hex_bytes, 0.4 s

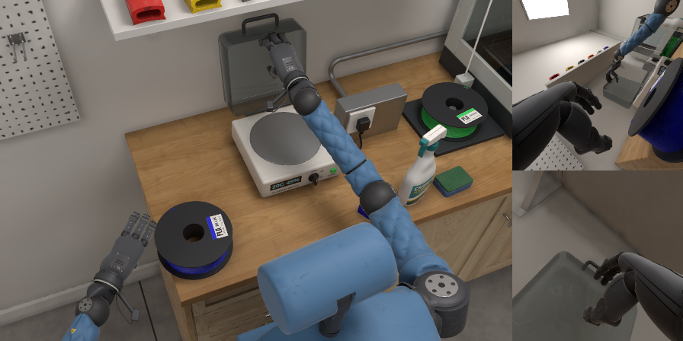R 48 960 1194, -31 53 79, -20 -85 49, 55, tips 16 11 123, 27 82 124, 6 82 125, -16 82 121. L -255 1119 712, 7 48 87, -46 79 -40, 54, tips 17 -12 124, 27 -82 125, 6 -83 124, -16 -82 121. Camera 1247, 1 77 63, 100 -2 0

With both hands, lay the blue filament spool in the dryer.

7FE8008008007FF8006DD8008008008008008008008008008008008008187FF803810802845709800800800800800800800800800800800800
